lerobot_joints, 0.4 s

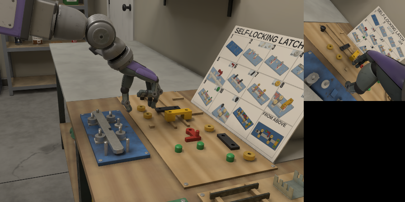R joints -59 76 23 10 -40 -21, 326 530 75, 6 -2 -100, 27 96 0, 54, tips 15 13 122, 23 82 123, 6 82 123, -8 32 78, -18 32 70. Torso joints 705. Base. Camera 872 -12 376, -64 68 -35, 72 69 3
{"j1.pos": -59.4, "j2.pos": 76.0, "j3.pos": 23.1, "j4.pos": 9.8, "j5.pos": -39.6, "j6.pos": -21.3, "grip.pos": 58, "thumb_x.pos": 15.3, "thumb_y.pos": 13.4, "thumb_z.pos": 121.8, "index_x.pos": 23.5, "index_y.pos": 82.3, "index_z.pos": 123.2, "middle_x.pos": 6.1, "middle_y.pos": 81.9, "middle_z.pos": 122.9, "ring_x.pos": -8.5, "ring_y.pos": 31.8, "ring_z.pos": 78.1, "little_x.pos": -17.8, "little_y.pos": 32.1, "little_z.pos": 69.8, "t1.pos": 704.7, "forward.pos": 0.0, "left.pos": 0.0, "turn_left.pos": 0.0}

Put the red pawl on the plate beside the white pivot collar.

{"j1.pos": -53.5, "j2.pos": 77.3, "j3.pos": 74.4, "j4.pos": 28.0, "j5.pos": -49.4, "j6.pos": -53.4, "grip.pos": 72, "thumb_x.pos": 15.2, "thumb_y.pos": 6.0, "thumb_z.pos": 121.8, "index_x.pos": 23.4, "index_y.pos": 88.7, "index_z.pos": 123.1, "middle_x.pos": 6.1, "middle_y.pos": 88.8, "middle_z.pos": 122.9, "ring_x.pos": -8.6, "ring_y.pos": 30.8, "ring_z.pos": 76.9, "little_x.pos": -17.6, "little_y.pos": 32.3, "little_z.pos": 70.5, "t1.pos": 704.7, "forward.pos": -0.1, "left.pos": -0.1, "turn_left.pos": 0.0}
